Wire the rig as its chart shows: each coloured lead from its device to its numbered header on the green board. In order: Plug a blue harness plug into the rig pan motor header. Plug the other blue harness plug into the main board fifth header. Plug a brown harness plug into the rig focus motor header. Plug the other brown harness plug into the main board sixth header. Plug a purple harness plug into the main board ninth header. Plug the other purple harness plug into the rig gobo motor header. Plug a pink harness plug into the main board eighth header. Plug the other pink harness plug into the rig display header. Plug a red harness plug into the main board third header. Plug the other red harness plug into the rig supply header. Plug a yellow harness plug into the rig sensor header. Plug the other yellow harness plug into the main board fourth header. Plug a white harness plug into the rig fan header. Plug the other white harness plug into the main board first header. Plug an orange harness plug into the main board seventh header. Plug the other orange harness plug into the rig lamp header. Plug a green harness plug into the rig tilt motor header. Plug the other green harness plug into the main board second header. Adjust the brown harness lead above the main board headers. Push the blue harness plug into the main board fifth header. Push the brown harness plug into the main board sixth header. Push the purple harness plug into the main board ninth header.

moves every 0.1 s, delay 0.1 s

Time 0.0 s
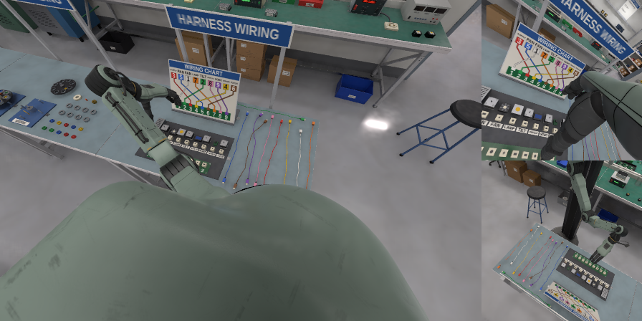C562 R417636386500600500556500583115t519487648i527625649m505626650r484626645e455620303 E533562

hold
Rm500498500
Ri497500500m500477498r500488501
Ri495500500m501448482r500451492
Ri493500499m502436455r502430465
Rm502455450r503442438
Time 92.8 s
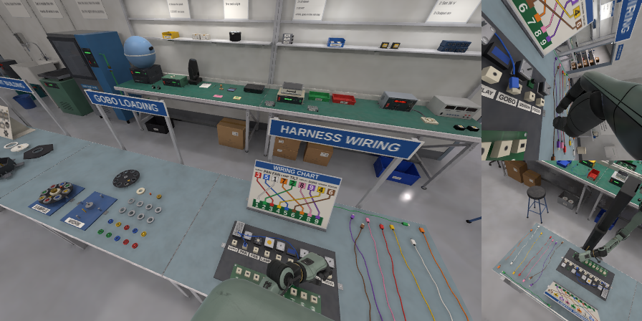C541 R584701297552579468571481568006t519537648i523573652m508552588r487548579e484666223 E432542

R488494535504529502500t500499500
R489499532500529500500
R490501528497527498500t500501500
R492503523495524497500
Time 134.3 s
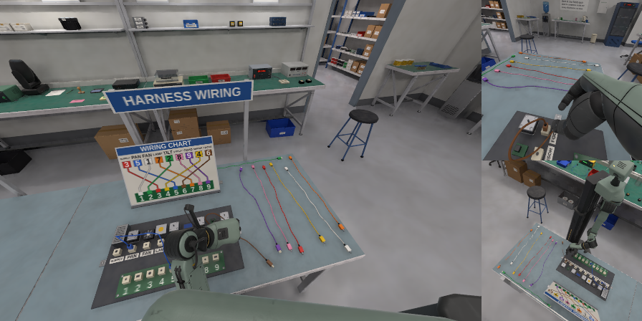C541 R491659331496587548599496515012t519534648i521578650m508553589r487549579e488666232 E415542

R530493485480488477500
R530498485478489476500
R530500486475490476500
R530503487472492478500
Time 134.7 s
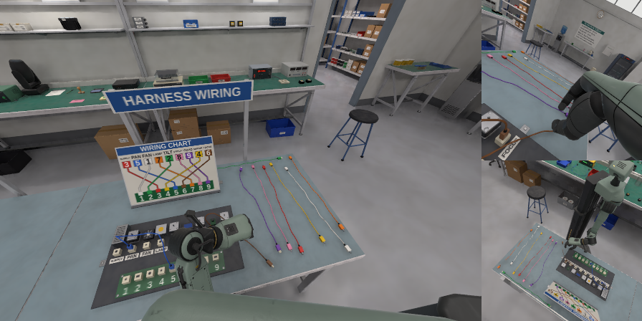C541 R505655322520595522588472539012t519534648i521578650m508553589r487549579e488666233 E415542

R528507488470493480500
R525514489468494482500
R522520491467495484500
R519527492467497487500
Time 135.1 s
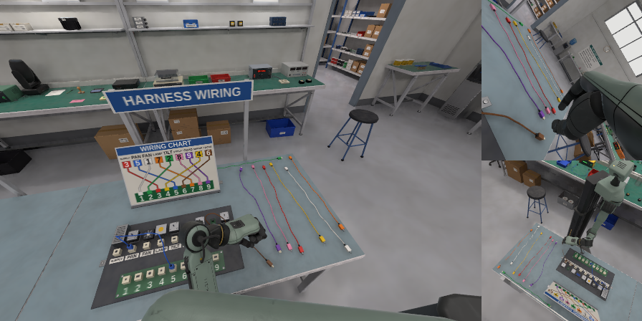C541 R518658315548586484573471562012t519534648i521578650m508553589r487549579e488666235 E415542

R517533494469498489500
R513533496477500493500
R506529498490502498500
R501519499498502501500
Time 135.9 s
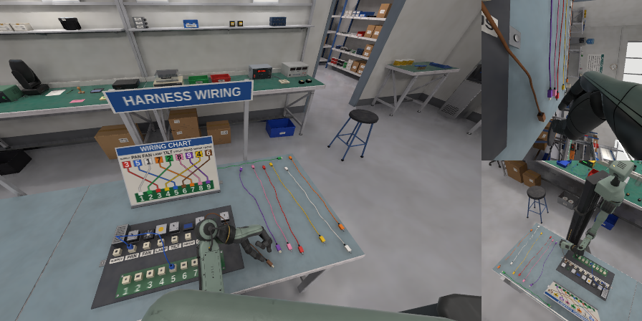C541 R527676311559561448570493571012t519534648i521578650m508553589r487549579e488666237 E415542

R504507496498501498500
R509515492496501496500t501507499i501494499m500500499r500500499
R510520492496502495500t500501500i500499500m500500501r500500501
R508521494497502496500t500502500i500498500m500500501r500500501
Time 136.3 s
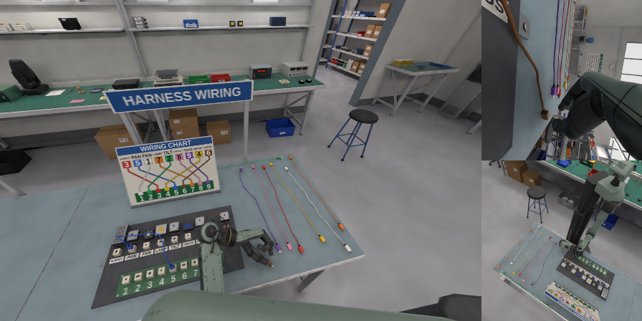C541 R529680308561557445571493570008t520537648i521576649m508553589r487549579e489666235 E415542

R504518497498501498500t501510497i502490497m500500498r500500498
R501514499499500499500t500499500i500500501m499500500r500500499
R500507500t500502500i500498500m499500500
Rt501506499i501495498m500500497r500500497
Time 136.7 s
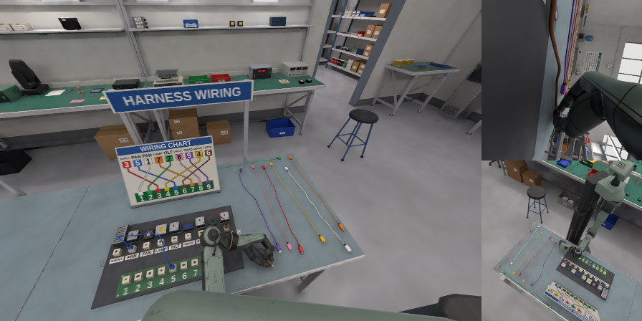C541 R531687307562553442572493569003t520540647i522573650m508553589r487549578e489666233 E415542

R500500500t500497501i500502500m500500501r500500501
Ri499505501
Rt499493502i498506502m500500502
Rt499500501i499502501
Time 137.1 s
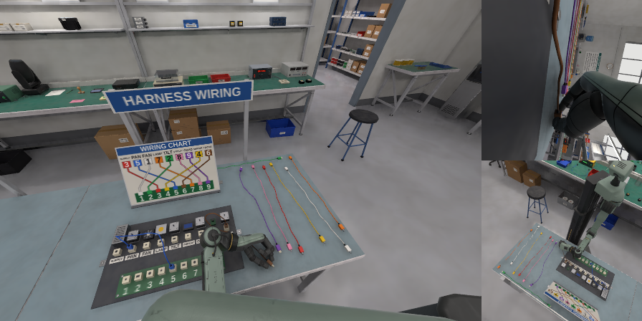C541 R531687307562553442571493570007t520538648i521575650m508553590r487548579e489666233 E415542

Rt500506500i500496500
Rt500508500i501494500
Rt501507500i501494500
Rt500505500i501495500
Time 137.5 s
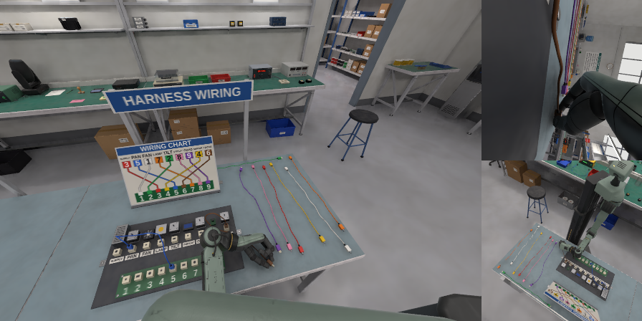C541 R531687307562553442571493570001t519542649i521572650m508553589r487548580e489666233 E415542

Rt500503499i500496499
Rt501509497i501491497m500500497r500500498
Rt501515494i502486494m500500496r500500496
Rt502516494i503485494m500500496
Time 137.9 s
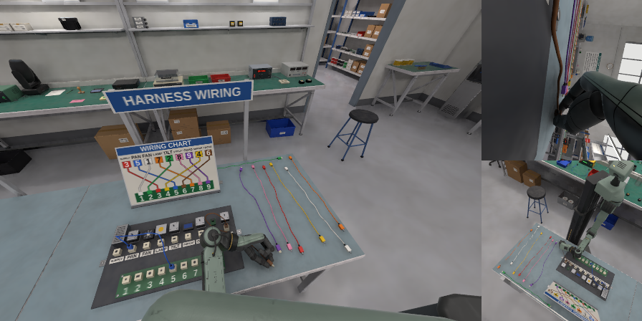C541 R531687307562553442571493570000t519544649i521570650m508553588r487549578e489666233 E415542

Rt502516495i503484495m500500496r500500496
Rm500500496r500500497
Rm500500496r500500497
Rm500500496r500501497
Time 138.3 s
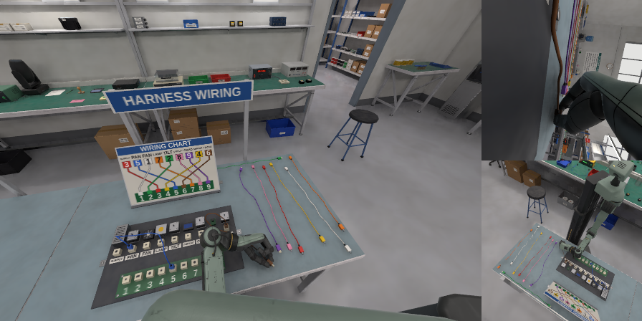C541 R531687307562553442571493570000t519545649i522570650m508553582r487549574e489666233 E415542

hold
Rm500500497r500501497
Rm500500497r500501497
hold
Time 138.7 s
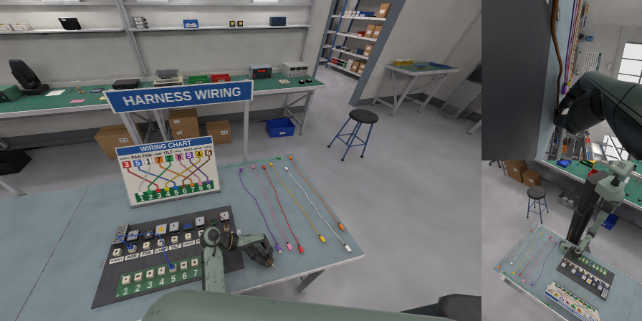C541 R531687307562553442571493570000t519545649i522570651m508553578r487550570e489666233 E415542

Rm500501498r500501498
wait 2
R498487500501499500500
R494473501502498501500
R480464506508493503500
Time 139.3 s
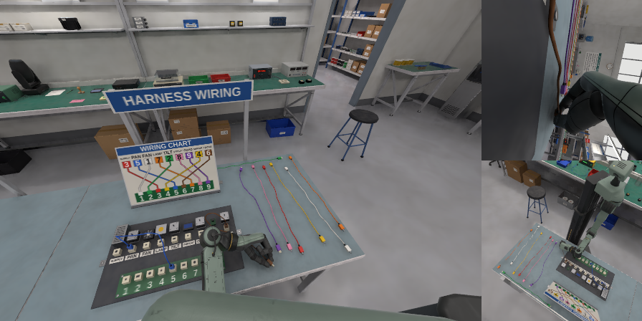C541 R531685307562554443571492570000t519545649i522570651m508554576r487551567e489666233 E415542

R465459511514487506500
R457459512517485508500
R453463513518484509500
R450468513516483510500
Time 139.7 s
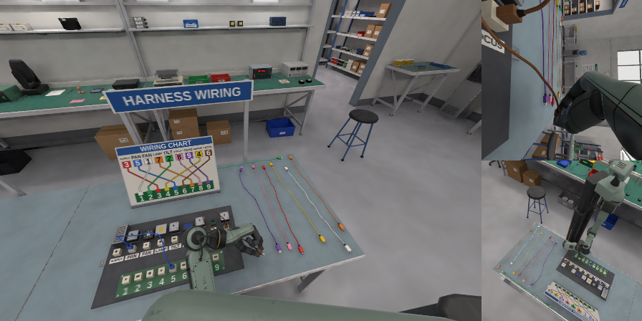C541 R517668312565568465559484579000t519545649i522570651m508554576r487551567e489666231 E415542

R447472512514482511500
R445479510512482512500
R443485508510482513500
R441492506507481514500
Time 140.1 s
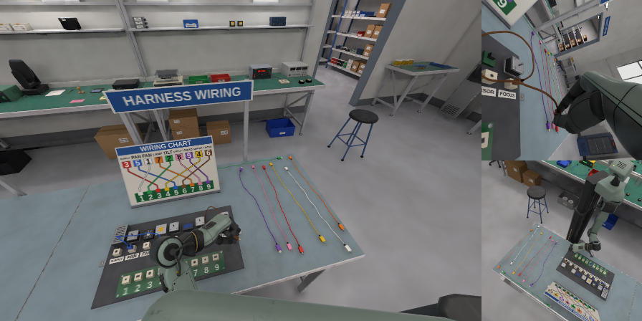C541 R494656319558582499540473587000t519545649i522570651m508554576r487551567e488666231 E415542

R440497504505481514500
R440499502504482515500t504516495r500501500
R439500500503483516500
R440500498501484517500
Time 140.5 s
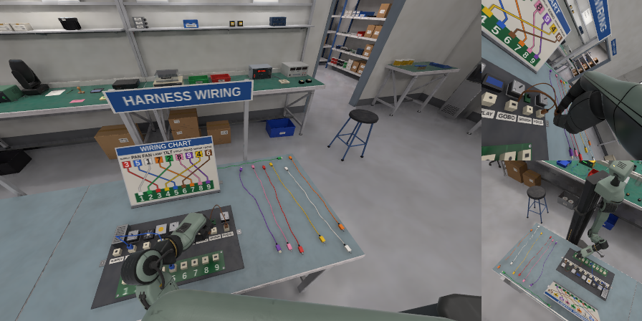C541 R467654322537590521520470593000t520545649i522570651m508554576r487551567e487666231 E415542

R440500496500485519500
R441500494499485521500
R442500492497486523500
R442500491495487525500
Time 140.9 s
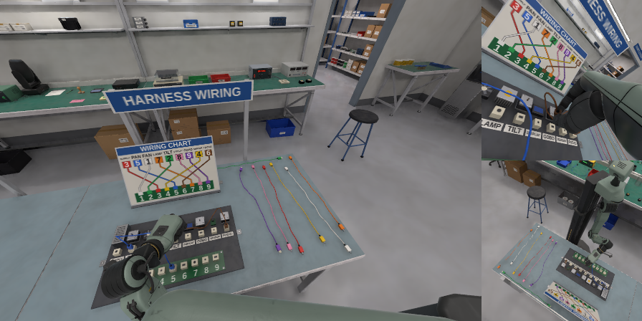C541 R440654321507596527506472596000t521545649i522570651m508554576r487552567e485666233 E415542

R443501489492488526500
R446502487489490527500
R451502486487492527500
R463502489488494522500
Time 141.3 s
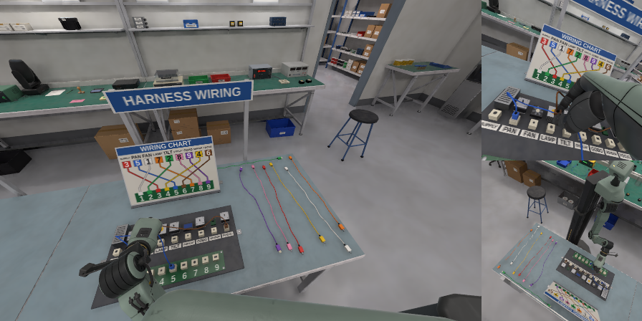C541 R413654315467593515497484599000t521545649i522570651m508554576r487552567e483666234 E415542

R475501493491496515500
R487501496494498508500
R496501499t500517494
hold
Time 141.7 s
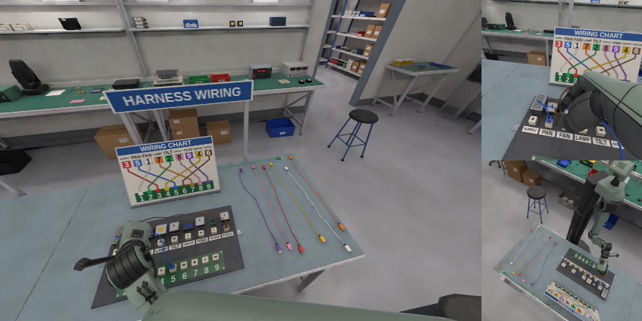C541 R400654311446584500494496600000t521545649i522570651m508554576r487552567e483666235 E415542

hold
R500500500
hold
hold
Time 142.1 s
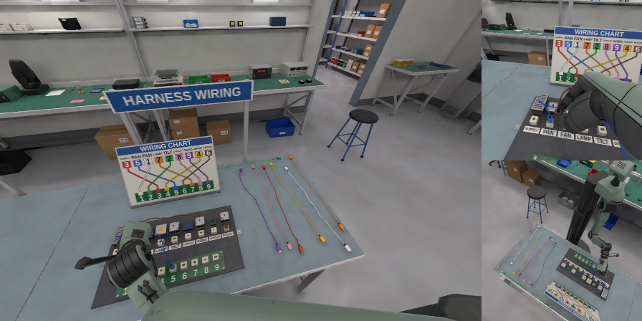C541 R400654311446584499494497600000t519545649i522570651m508554576r487552567e483666235 E415542

hold
B494500500
B484500500
B472500500
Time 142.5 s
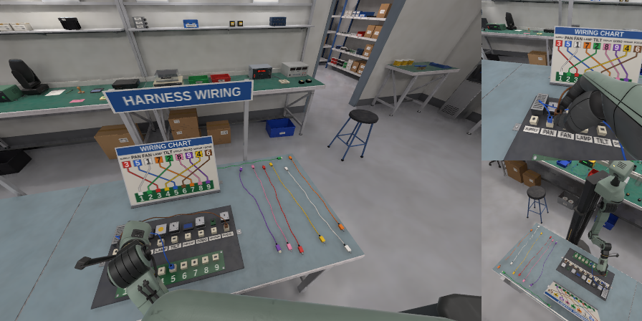C541 R400655311446584499494497600000t519545649i522570651m508554576r487552567e484666235 E415542

B461500500
B453500500
B448500500
B446500501
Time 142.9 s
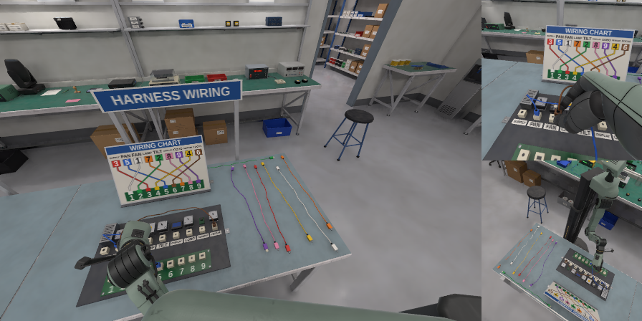C541 R400655311446584499494497600000t519545649i522570651m508554576r487552567e483666235 E415542

B447500501
B451500500
B458500500
B467500500
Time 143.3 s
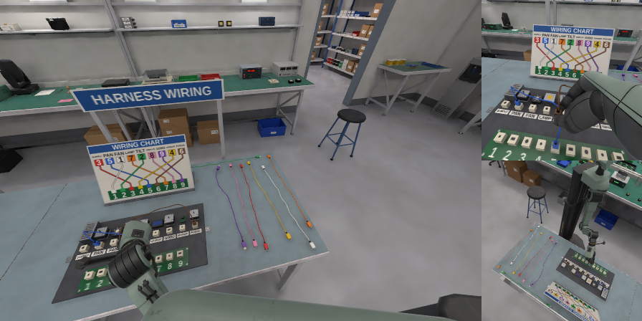C541 R400654311446584499494496600000t519545649i522570651m508554576r487552567e482666235 E415542

B479500500
B491500500
hold
hold
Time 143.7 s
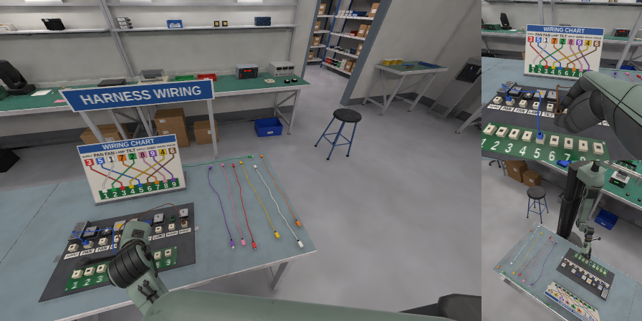C541 R399654311445584499494496600000t519545649i522570651m508554576r487552567e482666235 E415542

hold
hold
hold
hold
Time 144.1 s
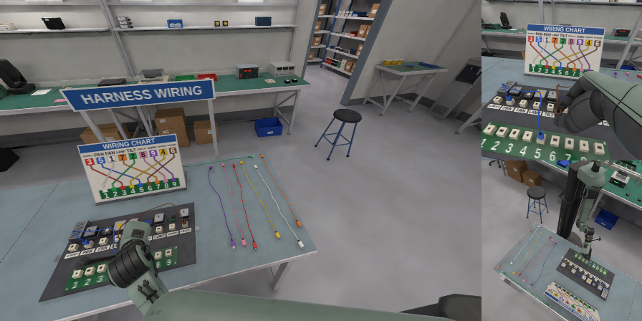C541 R400654311446584499494497600000t519545649i522570651m508554576r487552567e483666235 E415542

E501500
E516498
E545496
E578493
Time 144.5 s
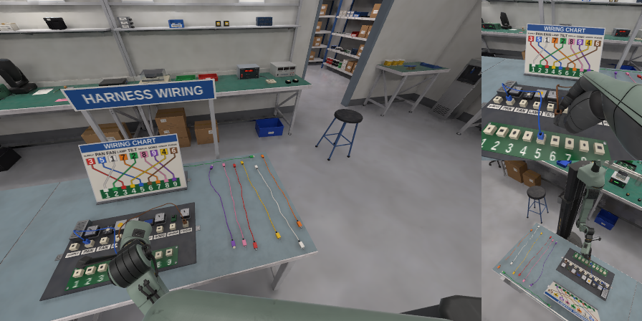C541 R401655313446584500495497600000t519545649i522570651m508554576r487552567e483666235 E416542

E603492
E610491
E597492
E567494
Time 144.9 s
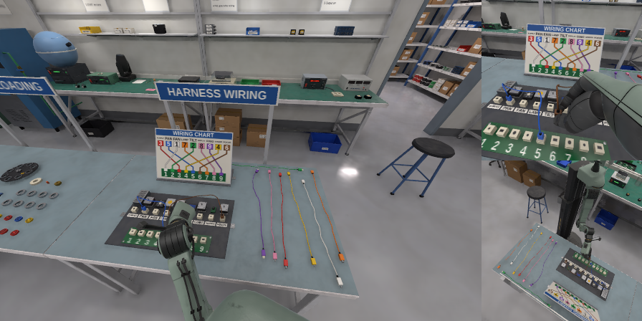C540 R441655344450584521533497594000t519545649i522570651m508554576r487552567e488666242 E438540

hold
hold
hold
hold
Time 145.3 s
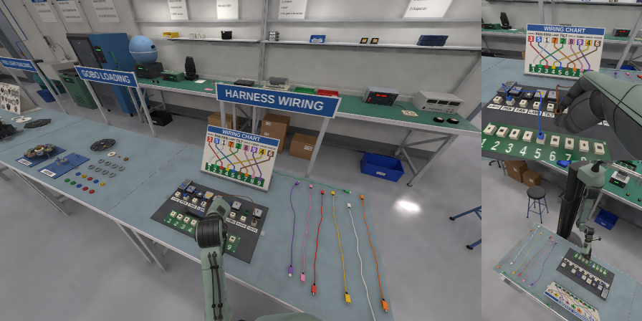C538 R469656355456584532554497584000t519545649i522570651m508554576r487552567e492667244 E451539

hold
hold
R500509500
R501518500499500500500
R501525499498500500500
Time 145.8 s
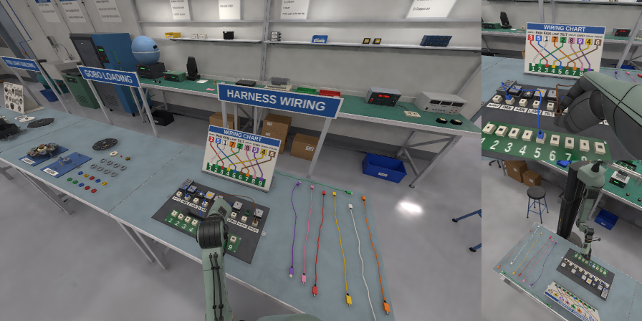C538 R470660355456584531554497584000t519545649i522570651m508554576r487552567e492667242 E451539

R501528499498500500500
R501525499
R501517500499500499500
R501509500
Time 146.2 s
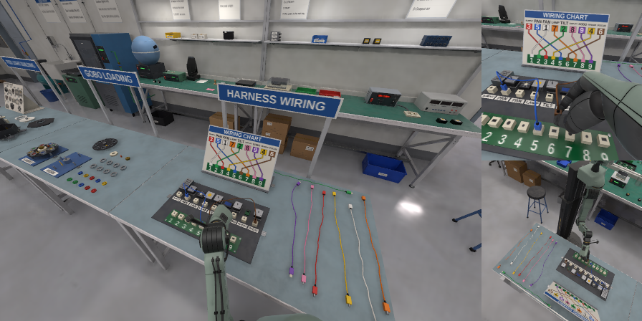C538 R471669355456585529554499584000t519545649i522570651m508554576r487552567e493667237 E451539

R500503500
hold
hold
hold
R496505497501501501500t503520493i503480492
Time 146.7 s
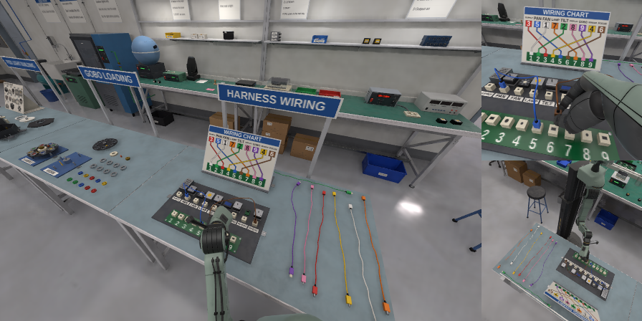C538 R471671355457585529554499584000t519545649i522570651m508554576r487552567e493667237 E451539

R493510494502502502500t503521493i503479492
R492512493502502502500t503521492
R494512494502502502500
R497509497
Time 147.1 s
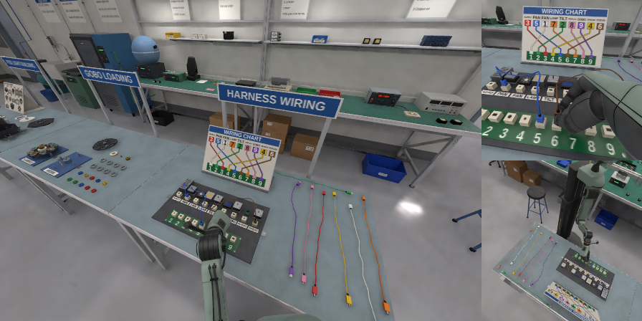C538 R468675353455584532556498583000t519545649i522570651m508554576r487552567e494667232 E451539

R500506500
hold
hold
hold
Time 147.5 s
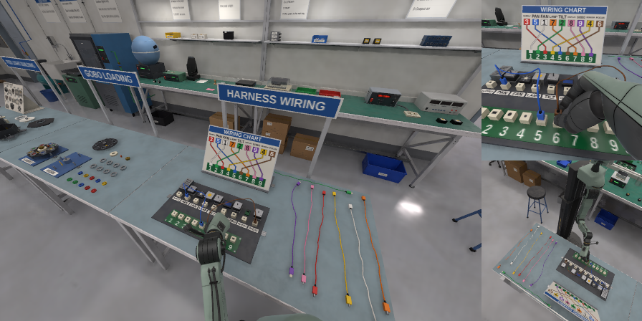C538 R467677352455583533557498582000t519545649i522570651m508554576r487552567e494667229 E451539

hold
R500501500499500500500
R500502501
R500503501
R500503501
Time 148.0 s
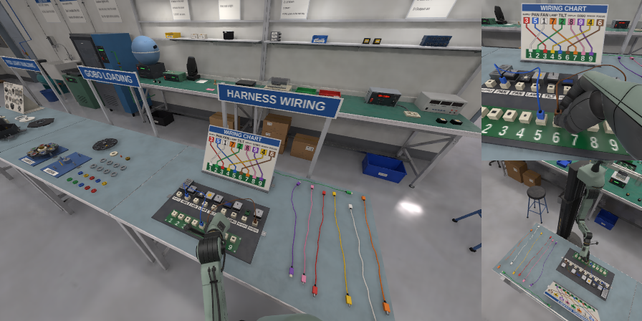C538 R468678352455583532557499582000t519545649i522570651m508554576r487552567e494667229 E451539

hold
R501501501
R500502501
R500503500
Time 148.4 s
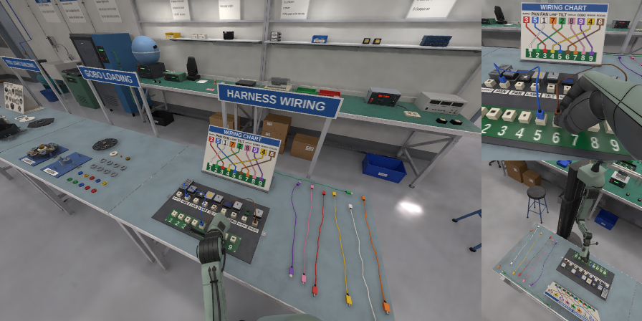C538 R468679353455583532556499583000t519545649i522570651m508554576r487552567e494667229 E451539

R500503500
R500504500
hold
hold
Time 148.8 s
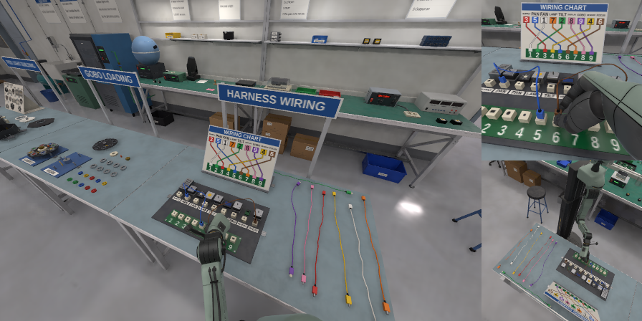C538 R468679353455583532557499582000t520545648i522570651m508554576r487552567e494667229 E451539

hold
R500500500
R500497500
R499494499
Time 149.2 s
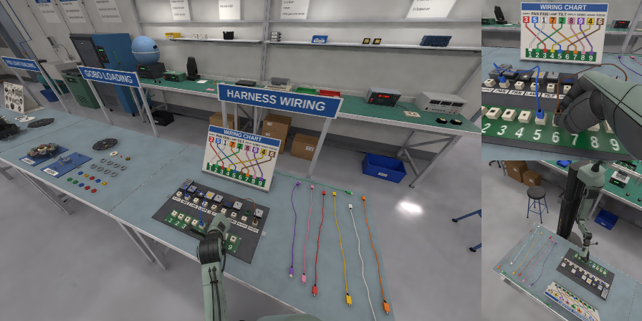C538 R468679353455583532557499582000t520545649i522570651m508554576r487552567e494667229 E451539

R499493498
hold
R500500500
hold
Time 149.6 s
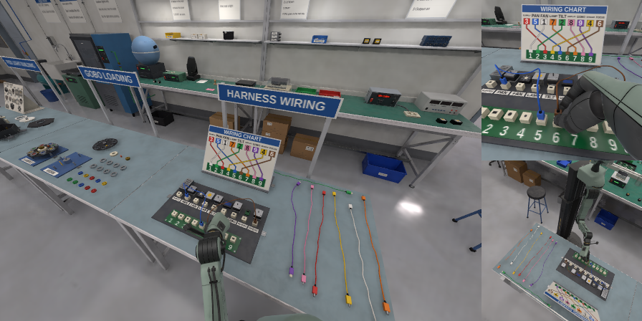C538 R467677352455583532557499582000t519545648i522570651m508554576r487552567e494667230 E451539

R500501500
hold
hold
R500502501
R500503502500500499500
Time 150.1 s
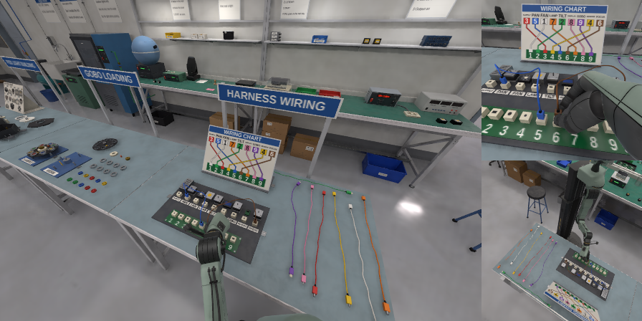C538 R467677352455583532557499582000t519545648i522570651m508554576r487552567e494667229 E451539

R501503502
R501502501
R500502501
R500502501
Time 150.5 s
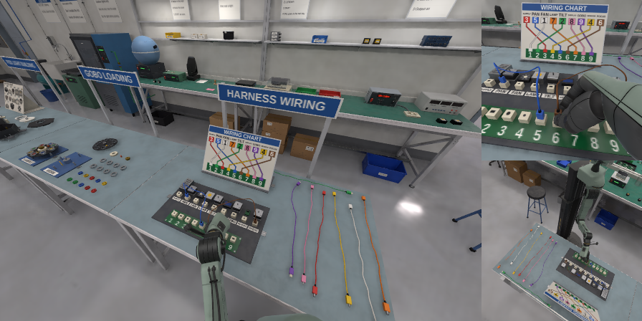C538 R468679353456584532556498583000t519545648i522570651m508554576r487552567e494667230 E451539

R500503501
hold
R500504500
R500505500
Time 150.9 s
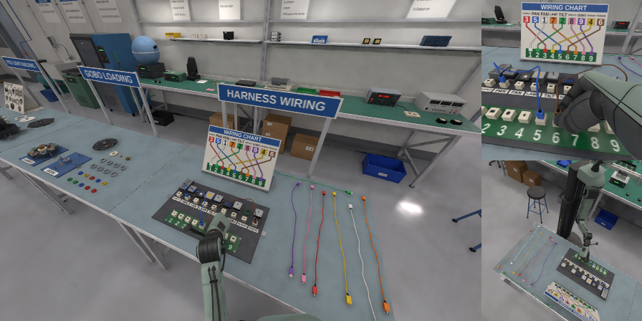C538 R468679353455584532556498583000t520545649i522570651m508554576r487552567e494667230 E451539

R500504501500500500500
R500504501
hold
hold
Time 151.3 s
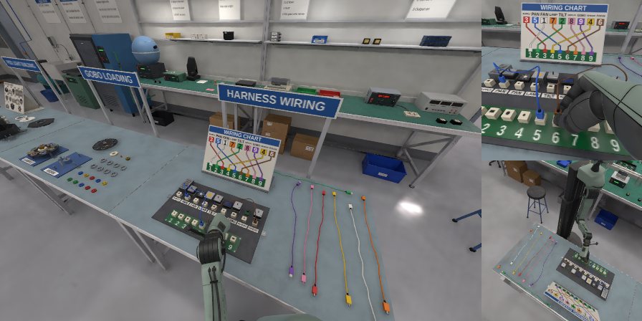C538 R468679353455583532556498583000t520545648i522570651m508554576r487552567e494667229 E451539

R499502501
R500499500
R500497500
R500495501
R500493500
